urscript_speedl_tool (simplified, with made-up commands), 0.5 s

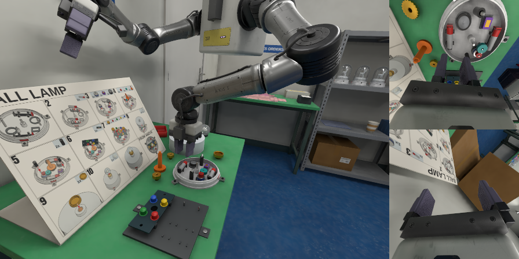R -307 -23 507, -2 76 -65, 63 -50 -60, 94. L -15 286 545, 0 100 0, 89 0 -46, 29. Base. Camera 380, 2 36 93, 100 -7 0

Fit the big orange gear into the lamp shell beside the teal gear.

right: speedl(in_tool([0.000, 0.000, 0.000, 0.00, 0.00, 0.00]), a=5)
right: rq_move(0)
left: speedl(in_tool([-0.037, -0.144, -0.004, 0.00, 0.01, -0.23]), a=5)
left: rq_move(175)
set_base([0.000, 0.000, 0.000])
